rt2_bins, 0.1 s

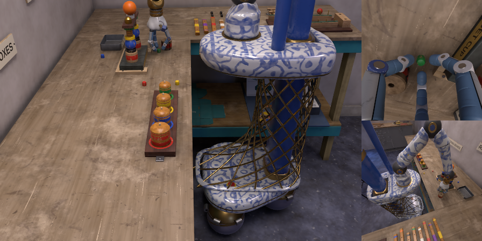R 420 -156 867, 0 1 -100, 100 -9 0, 29, tips 0 -23 147, 19 12 147, -19 11 146. Base. Camera 252 1452 1517, 4 -83 -55, -100 -3 -2

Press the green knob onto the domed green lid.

0 128 128 126 128 128 128 203 128 128 128 128 128 128 128 128 128 128 128 128
